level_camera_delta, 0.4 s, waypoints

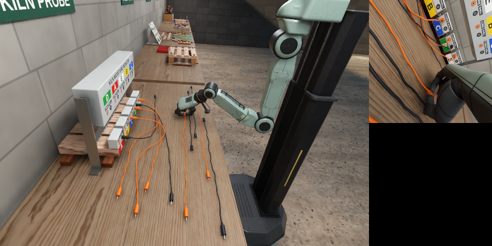R 39 620 1082, -2 87 48, -100 -1 -2, 0, tips 23 42 128, 26 70 130, 8 52 86, -13 48 76. Base. Camera 622, 3 53 85, 100 -6 0

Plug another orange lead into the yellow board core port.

R500485495500501500499t501508496i500491496m500500493r500501495 B500500500
